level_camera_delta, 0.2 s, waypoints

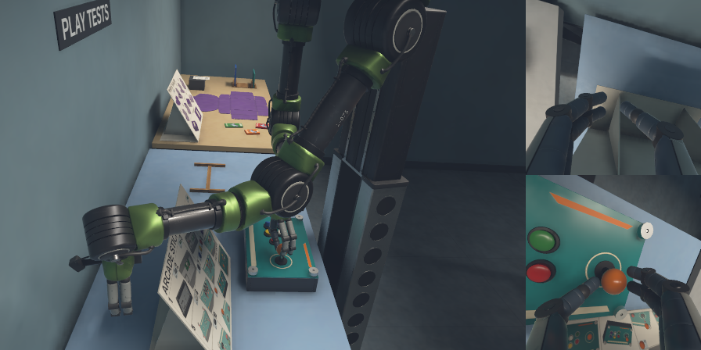R 116 715 933, 16 93 -34, 39 -38 -84, 37, tips 0 -27 145, 12 27 147, -12 26 147. L -232 629 607, 0 100 0, -23 0 97, 18, tips 0 18 145, 12 -17 146, -12 -17 146. Base. Camera 820, 4 46 89, 100 -8 0

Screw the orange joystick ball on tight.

R499500498500372500499t500500500i500499500m500500500 L500500500500500500499t500501500i500500500m500500500 B500500500
